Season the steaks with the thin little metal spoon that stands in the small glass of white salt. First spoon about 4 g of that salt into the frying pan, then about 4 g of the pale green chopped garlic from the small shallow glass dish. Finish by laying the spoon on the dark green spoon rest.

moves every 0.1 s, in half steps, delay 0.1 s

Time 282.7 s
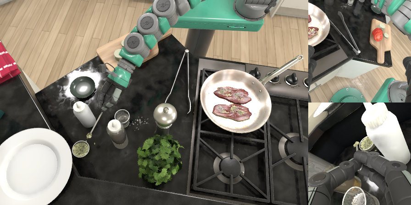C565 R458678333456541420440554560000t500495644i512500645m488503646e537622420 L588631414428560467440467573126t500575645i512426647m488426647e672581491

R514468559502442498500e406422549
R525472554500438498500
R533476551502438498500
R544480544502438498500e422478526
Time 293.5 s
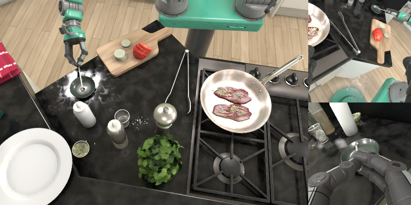C565 R425695384513530406405530496000t500495644i512500645m488503646e440619471 L588631414428560467440467573126t500575645i512426647m488426647e672581491

R500526502490500497500
R498518502492500499500
R500512502494500499500
R500506500
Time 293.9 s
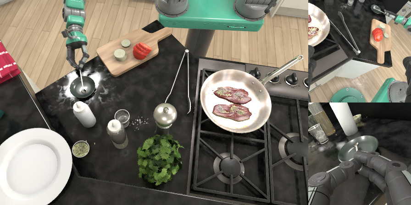C565 R425699385514524404405531494000t500495644i512500645m488503646e435626473 L588631414428560467440468573126t500575645i512426647m488426647e672581491

Rt500510495m500487493
hold
hold
R500502500t500505498i500496499m500493497
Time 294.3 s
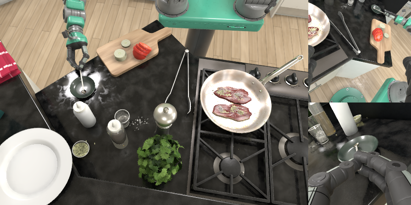C565 R425700385514523404405532494000t500495644i512500645m488503646e435627473 L588631414428561467440468573126t500575645i512426647m488426647e672581491

R500504500t500501500i500500501m500500501
Rt500499500i500501500m500501500
Rt500499499i500502499m500501499
Rt500498499i500503499m500501499
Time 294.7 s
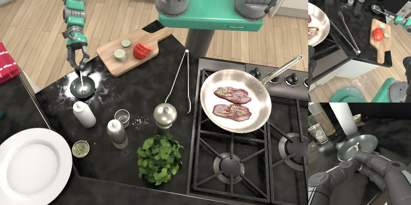C565 R425700385514523404405532494000t500493645i512501645m488506646e434627473 L588631414428561467440468573126t500575645i512426647m488426647e672581491

Rt500498500i500503500m500502500
Rt500491501i500511502m500509500
Rt500486501i500517502m500517500
R498500504t500482501i500521502m500520500
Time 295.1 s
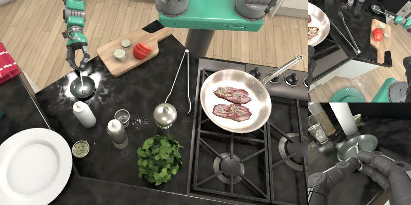C565 R425700385514524404405532494015t500483646i512513646m488516646e434627473 L588631414428561467440468573126t500575645i512426647m488426647e672581491

R499500510t500486500i500518501
R498500516t500491500
R494496525
R491484533
